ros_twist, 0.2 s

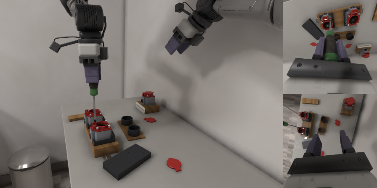R 294 -176 346, 29 60 -74, 91 -42 1, 50. L 113 44 250, 1 -4 -100, 92 38 0, 29. Base. Camera -353 -271 372, 91 30 -30, 33 -94 4

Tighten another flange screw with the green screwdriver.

right_twist: {linear: {x: 0.000, y: 0.000, z: 0.000}, angular: {x: 0.00, y: 0.00, z: 0.00}}
right_gripper: {position: 0.050}
left_twist: {linear: {x: 0.000, y: 0.000, z: 0.027}, angular: {x: 0.00, y: 0.02, z: 0.59}}
left_gripper: {position: 0.000}
cmd_vel: {linear: {x: 0.000, y: 0.000}, angular: {z: 0.00}}
